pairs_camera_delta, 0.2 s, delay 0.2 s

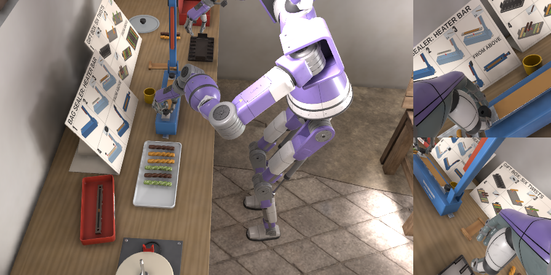R -48 -498 1965, -4 68 73, -92 26 -28, 34, tips 16 22 124, 24 71 125, 6 71 125, -10 40 66. L -162 -109 1668, -4 68 73, 100 5 0, 20, tips 16 -29 124, 24 -63 126, 6 -64 125, -10 -43 56. Base. Camera 2032, 4 -68 -74

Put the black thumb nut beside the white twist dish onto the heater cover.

R: grip=+1 thumb thumb_x=+0 thumb_y=-1 thumb_z=+0 index index_x=+0 index_y=-1 index_z=+0 middle middle_x=+0 middle_y=+0 middle_z=+0 ring ring_x=+0 ring_y=+0 ring_z=+0 | L: position x=-1 y=+6 z=+7 rotation rx=+0.0 ry=+0.0 rz=+0.1 grip=-15 thumb thumb_x=-1 thumb_y=-8 thumb_z=-3 index index_x=-1 index_y=+4 index_z=-1 middle middle_x=+0 middle_y=+4 middle_z=-1 ring ring_x=+0 ring_y=+0 ring_z=+0 | base forward=+0 left=+0 turn_left=+0.0
